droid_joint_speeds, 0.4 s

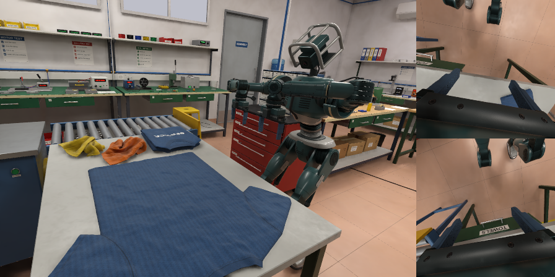R joints 85 55 -79 125 -88 97 -110, 365 -200 937, 0 0 -100, 0 100 0, 110. L joints 108 41 -102 103 -77 87 -119, 452 164 974, 0 0 -100, 0 100 0, 110. Torso joints 345. Base. Camera 1178 908 1274, -46 -83 -33, -88 46 6

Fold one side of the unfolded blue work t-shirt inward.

[0.00, 0.00, 0.00, 0.01, 0.00, 0.00, 0.00, 0.00, 0.00, 0.00, 0.00, 0.01, 0.00, 0.00, 0.00, 0.00, 0.000, 0.146, 0.150, 0.068]
